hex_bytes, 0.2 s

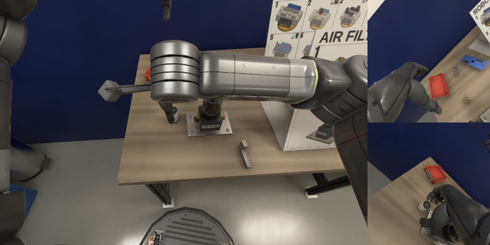R -50 335 274, 0 100 -1, -19 1 98, 53, tips 15 13 124, 21 81 125, 4 81 125, -12 81 122, -28 83 109. L -33 142 445, 0 100 0, -15 0 -99, 96, tips 15 12 123, 21 -106 124, 4 -106 125, -13 -107 122, -28 -104 102. Base. Head 9 45. Camera 1243, -2 82 57, 100 3 0

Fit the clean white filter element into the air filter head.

7AC8F38A07EE7F08BF70D800800800800800800800800800800800800800800800800800800800800800000800800800800800800800800800800800800800800800800800800800800
